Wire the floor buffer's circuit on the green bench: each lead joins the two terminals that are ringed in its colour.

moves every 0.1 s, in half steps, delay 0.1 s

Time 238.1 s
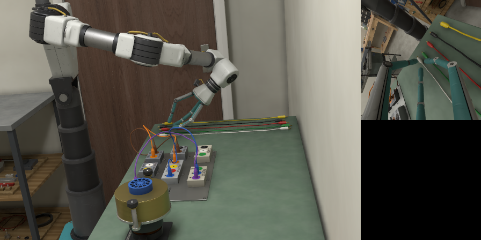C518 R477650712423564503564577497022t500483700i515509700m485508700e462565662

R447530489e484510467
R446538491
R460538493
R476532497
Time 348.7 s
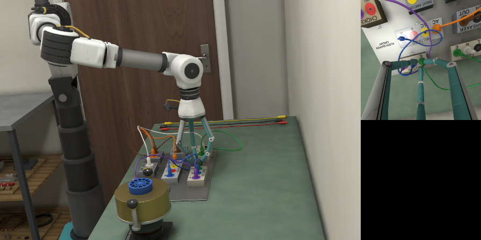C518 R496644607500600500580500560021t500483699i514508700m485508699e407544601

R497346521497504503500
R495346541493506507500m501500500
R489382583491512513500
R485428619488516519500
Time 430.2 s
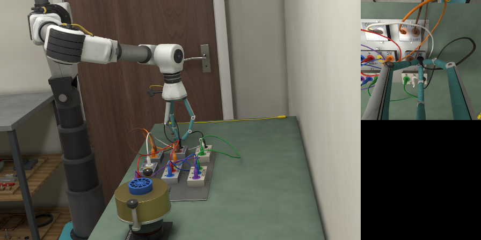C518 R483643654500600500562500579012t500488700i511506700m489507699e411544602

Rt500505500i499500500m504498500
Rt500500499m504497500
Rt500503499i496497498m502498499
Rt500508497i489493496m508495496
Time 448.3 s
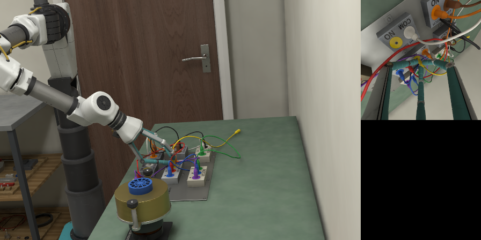C518 R475647618567572518566431529012t500485700i509506698m491505699e351543598

Re518486495
hold
R500502503
R503502503
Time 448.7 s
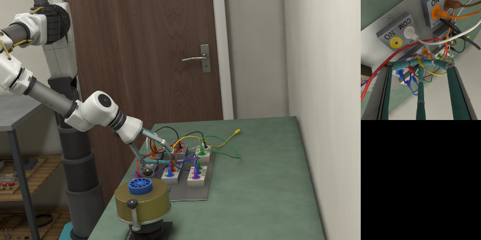C518 R475647618567572518566431529012t500485700i509506698m491505699e353540597

R503502500500490500500
R503500494500478500500
R500500489500466500500e542472493
R498502490500460500500e545474493
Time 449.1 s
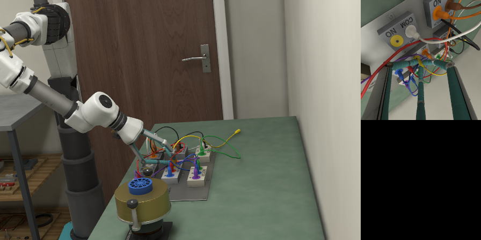C518 R475647618566572522564431534012t500485700i509506698m491505698e355539597

R496502496499470501500e534490496
R493502505500488503500
R496502510500510500500
R498502514500528500500
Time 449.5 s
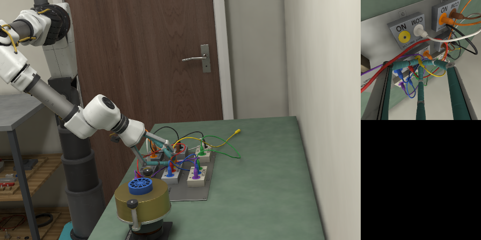C518 R475647618562572531559431542012t500485700i509507698m491505699e360535596

R499502513500534500500
R498504509500532503500
R499504501500512503500
R498504496500488500500
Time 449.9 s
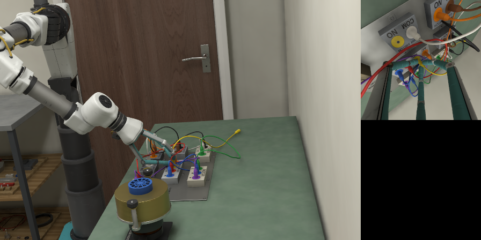C518 R475647619566572520565431532012t500485700i509506698m491506699e355539597

R501504493500470500500
R502504491500462500500
R503504497499476501500
R499504501499496501500
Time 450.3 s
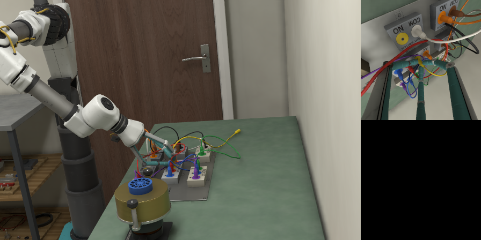C518 R475648618563572530559431541012t500485700i509507698m491506699e359536596

R497502506500508500500
R497500506500510500500
hold
hold
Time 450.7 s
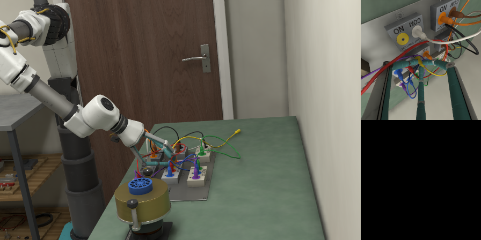C518 R475648618564572529560431540012t500485700i509507698m491506699e359536596

hold
R500496500499502507500t500502500i503500501m498500501
R501496501495502512500t500504499i498498500m503498500
R503494500494502516500t500509497i491494497m509494497
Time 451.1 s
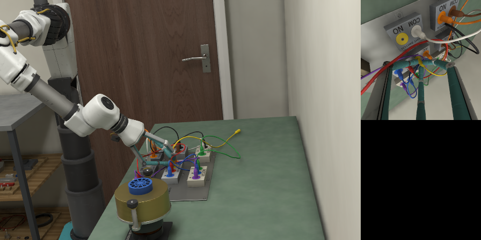C518 R475647618563573528562432539013t500486700i511507699m490506699e359535596

R504494504494502516500t500510496i486492495m513492495
R503494503494502516500t500506498i489493496m511493496
R503494503494502516500t500501500i492496497m508496497e548462501
R503494503492500517500t500494502i500501500m501501500
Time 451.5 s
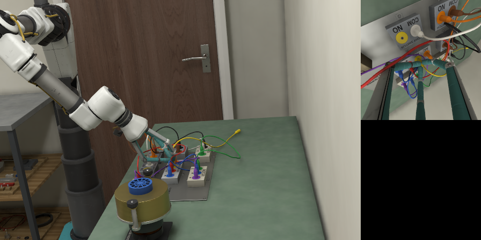C518 R475647618556579524568439541004t500494697i510504699m491503699e367528596

R504494504492500520500t500494502i499501500e558460505
R506494505492500520500
R507494507492500520500t500497502i501502501m498503501
R506494505492502520500t500499501m497503501
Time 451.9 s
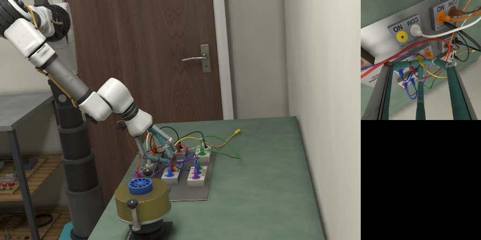C518 R475647618547586520574449543010t500488699i511505699m491504699e377520597

R507494507492500520500m497503500e573458518
R507494507492500520500i500501500m498503500e573464521
R509492508491500522500e579462527
R510490509486502533500i499500500e609448547
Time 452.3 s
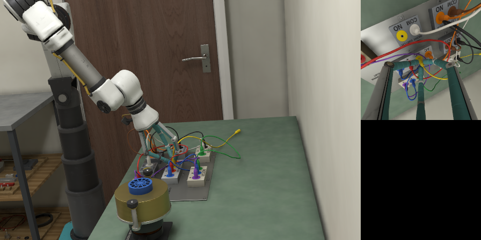C518 R475647618537592516580460545014t500487700i512507700m488508699e390511600

R516488512482502543500m499500500e643442569
R519490515478500550500m500499500e661448588
R520492516481500550500e655466594
R515494516485500540500e618488576
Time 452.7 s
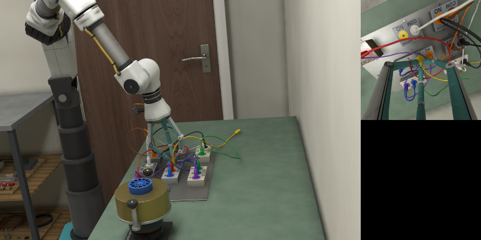C518 R476646618514599505587485548014t500487700i511507700m488507699e411500611

R508494512
R502496507
R499496501499500501500
Ri501501500
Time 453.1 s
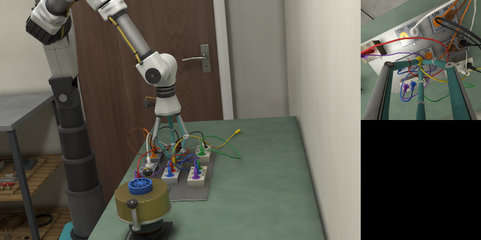C518 R477646619500600500588500548013t500487700i511506700m488507699e426497622

hold
hold
Ri501501500
hold
hold
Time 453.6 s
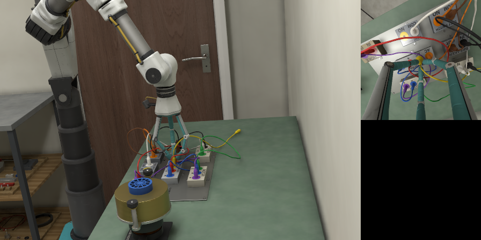C518 R477646619500600500588500548013t500487700i511506699m488507699e427497622

R497496503i501501500
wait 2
Rt500505500i497498500m504498500
Ri496498500
Rt500505500m504497500
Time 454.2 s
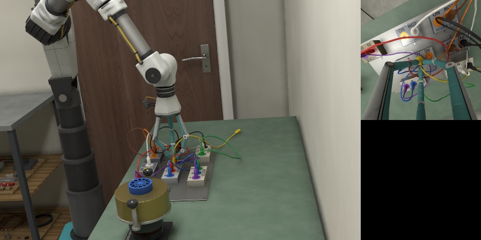C518 R477645619500600500588500548010t500489700i510505699m490506699e427497622

Rt500499499i496498500m504497500
Rt500502499i499500500m501499500
R497498503t500508497i493496497m507496497
Rt500512497i489494495m511494495
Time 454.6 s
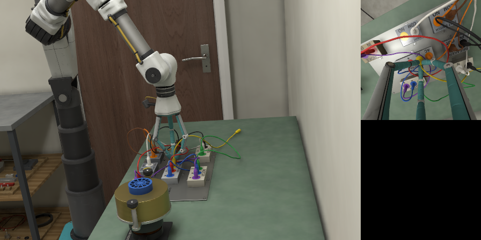C518 R477645619500600500588500548006t500490699i508504700m492505700e427497622

Ri488493495m512493495
Rt500511496i487493494m513492494
R499500501t500512496i486492494m515491494
Rt500513495i484491493m516490493
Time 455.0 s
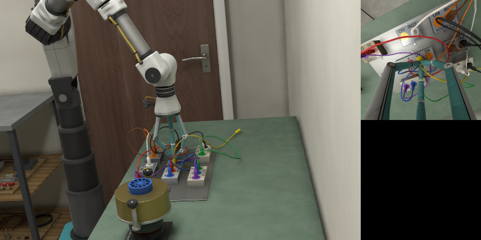C518 R477645619500600500588500548003t500493699i507504699m493505699e427497622

Rt500514495i483490493m517489492
R497500503
hold
hold
R494504500
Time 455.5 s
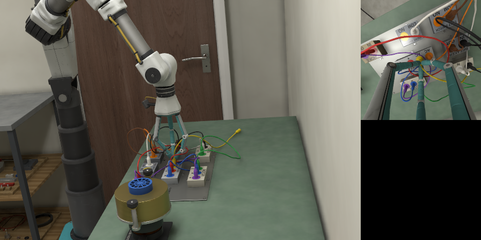C518 R477645619500600500588500548003t500493699i507504699m493505699e427497622

R490506499
R486512498
R486516498
R487520499
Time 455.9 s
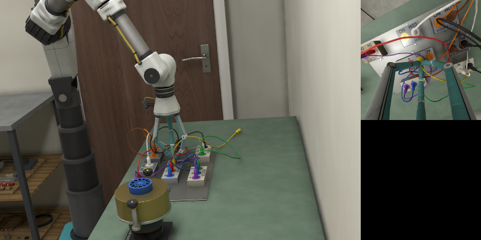C518 R476646619501600500588500548003t500494699i507504699m492505699e426497622

R492522500
R492522500
R493516502
hold
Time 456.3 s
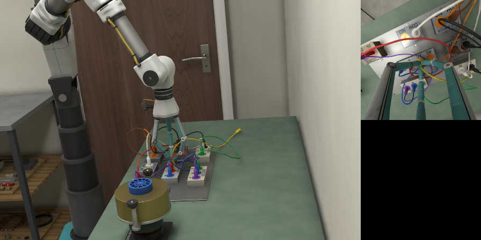C518 R476647619501600500588499548003t500494699i507503699m492505699e427498621

hold
R493508502t500513495i484491493m517489493
R493502502t500508496i490495495m511493495
R493500502t500497499i500501499m501499499
R493496502t500490501i507505501m494503501
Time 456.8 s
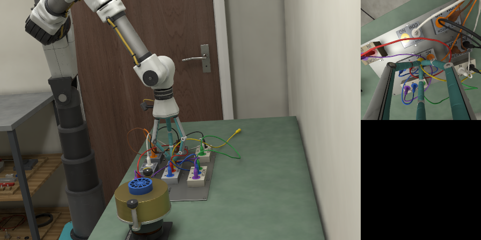C518 R476647619501600500588499548003t500493698i507504698m492506699e426498621

R493480502t500489501i508505501m493503501
R494456503i508505501m493503501
R497418503t500498500i503502500
R499388504m499500500
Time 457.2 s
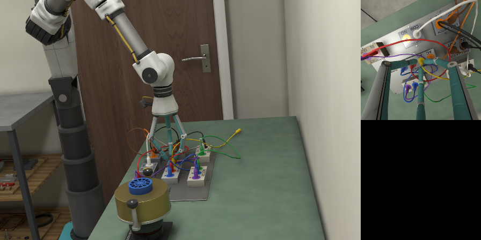C518 R475644619500600500588500548023t500482699i515509699m485509700e425496622

R499370504i499499500e434434504
R497366503e426444497
R496380502e429460492
R496400502e437476486
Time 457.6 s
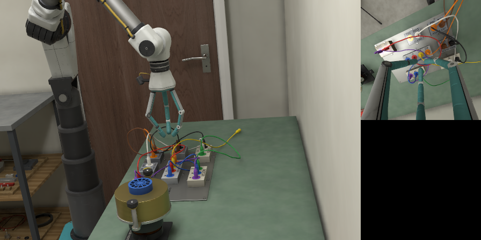C518 R475623619501600500588499548022t500483699i515509699m485509700e415484624

R497426503e456490486
R499448501
R499470501
hold
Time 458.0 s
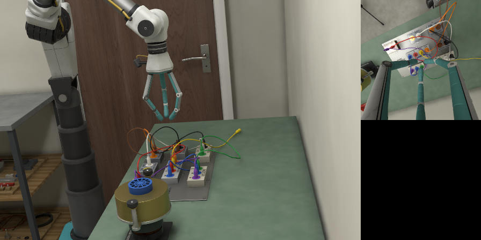C518 R475611619500600500588500548022t500483699i515509699m485509700e406480623

hold
hold
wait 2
R497496503e497512494
Re494516497
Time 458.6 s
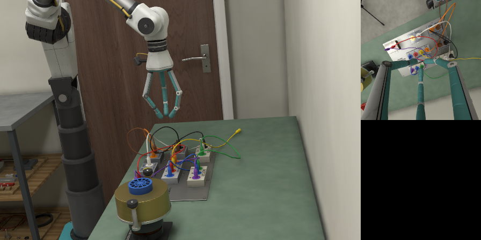C518 R475610619500600500588500548022t500483699i515509699m485509700e405479623

Re489522500
Re486526501
Re482530502
Re480534504
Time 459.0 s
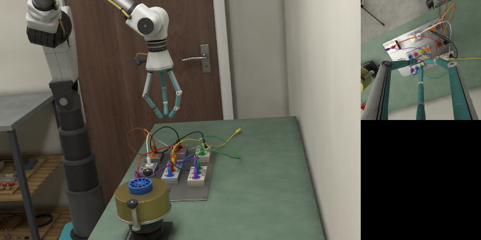C518 R475610619500600500588500548022t500483699i515509699m485509700e404481624

Re480536504
Re480538504
Re483536504
Re486536503
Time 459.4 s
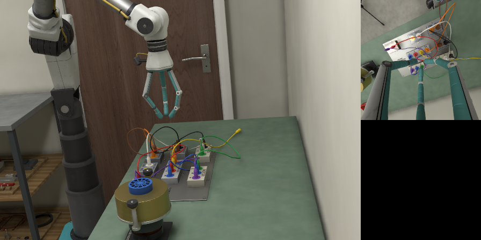C518 R475610619500600500588500548022t500483699i515509699m485509700e400486625

Re489532503
R499498501e492528500
Re496522499
hold
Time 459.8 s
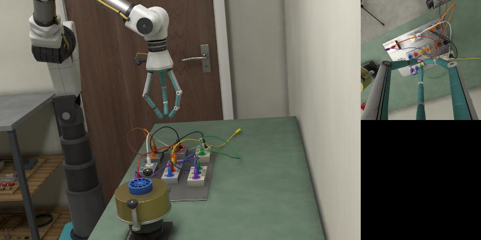C518 R475610619500600500588500548022t500483699i515509699m485509700e398490627

hold
hold
hold
R506496514499494501500e509516487
R518494528497484503500e518524481
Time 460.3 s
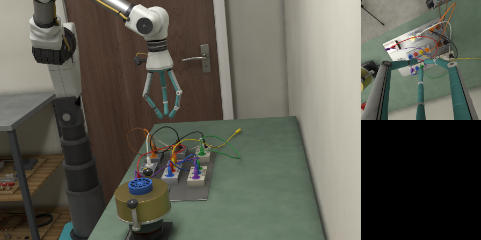C518 R475610619500600500588500548022t500483699i515509699m485509700e397491627

R536502547496464507500e540538477
R549512559492448512500e563548476
R555520570488434513500e577558478
R557522571486426512500e580562481
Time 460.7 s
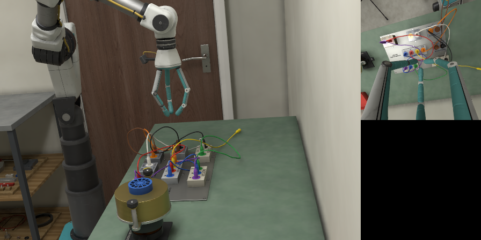C518 R481611626496600497575506565022t500483699i515509699m485509700e403495625

R552522570485422511500e576556491
R549520567483420509500e574550500
R546520565482420508500e567542507
R545518563482418505500e561536510
